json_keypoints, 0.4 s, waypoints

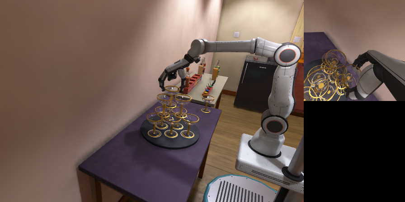R 636 64 272, -1 -1 -100, 93 36 -2, 89, tips 22 12 176, 34 122 178, 9 122 178, -14 61 80, -31 59 73. Base. Camera 245 1079 674, 42 -81 -42, -87 -48 5
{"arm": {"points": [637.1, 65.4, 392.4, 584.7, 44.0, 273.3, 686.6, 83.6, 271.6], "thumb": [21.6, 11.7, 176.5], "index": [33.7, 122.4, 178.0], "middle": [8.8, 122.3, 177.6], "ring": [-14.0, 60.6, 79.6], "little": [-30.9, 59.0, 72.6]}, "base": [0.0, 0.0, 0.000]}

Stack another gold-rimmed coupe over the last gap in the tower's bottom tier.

{"arm": {"points": [635.7, 66.4, 376.2, 590.4, 46.4, 257.0, 678.8, 80.8, 255.4], "thumb": [22.5, 27.4, 175.7], "index": [32.9, 113.7, 177.9], "middle": [8.8, 115.2, 176.7], "ring": [-14.7, 60.4, 79.6], "little": [-30.1, 58.7, 73.2]}, "base": [0.1, 0.0, 0.000]}
